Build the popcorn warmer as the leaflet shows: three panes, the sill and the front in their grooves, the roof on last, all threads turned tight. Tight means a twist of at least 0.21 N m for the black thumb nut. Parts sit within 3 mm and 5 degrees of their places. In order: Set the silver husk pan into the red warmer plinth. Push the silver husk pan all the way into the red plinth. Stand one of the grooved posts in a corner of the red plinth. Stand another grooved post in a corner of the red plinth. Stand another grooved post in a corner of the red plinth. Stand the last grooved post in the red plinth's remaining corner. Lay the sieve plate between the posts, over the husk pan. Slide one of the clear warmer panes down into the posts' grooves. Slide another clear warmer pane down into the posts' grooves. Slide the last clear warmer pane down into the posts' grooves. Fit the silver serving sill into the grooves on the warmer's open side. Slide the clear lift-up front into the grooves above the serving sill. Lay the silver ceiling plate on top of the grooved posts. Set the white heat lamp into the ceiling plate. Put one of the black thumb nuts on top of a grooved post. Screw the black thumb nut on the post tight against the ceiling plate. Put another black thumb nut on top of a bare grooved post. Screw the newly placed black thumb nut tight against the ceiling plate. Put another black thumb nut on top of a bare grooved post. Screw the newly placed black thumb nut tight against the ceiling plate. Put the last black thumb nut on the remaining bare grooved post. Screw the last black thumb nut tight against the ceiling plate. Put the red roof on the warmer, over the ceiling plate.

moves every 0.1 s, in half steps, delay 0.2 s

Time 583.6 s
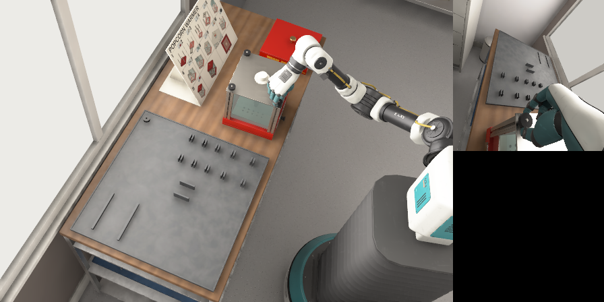C559 R574839498500600500423500436010t511529625i516564626m506544569r490541563l478541556e654833494

R502496496t503496500i499505500
Rt499497500i501503500
Rt492499500i508501500
Rt485504500i513496500
Rt485508499i515493499
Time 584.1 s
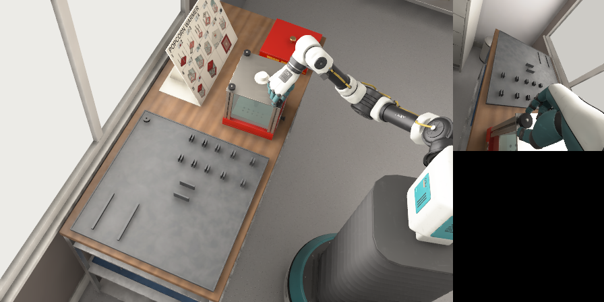C559 R574839498500600500423500436017t514525625i516569626m506544569r490541563l478541556e654833494

Rt491509499i509492499
Rt501511499i501490498
Rt509514499i494486497
Rt512515499i492485496
Rt513509500i493490497
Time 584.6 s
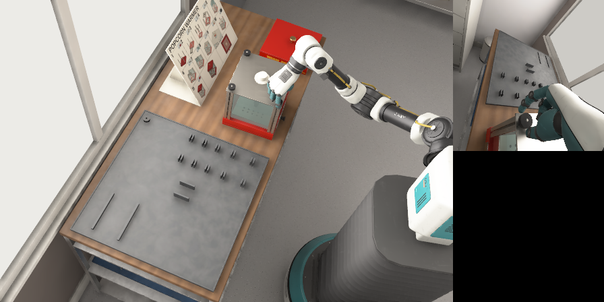C559 R574839498500600500423500436002t500535625i530559624m506544569r490541563l478541556e654833494

Rt513509499
Rt514510498i494490496
Rt514511497i494489495
Rt514513496i493489495
Rt514514496
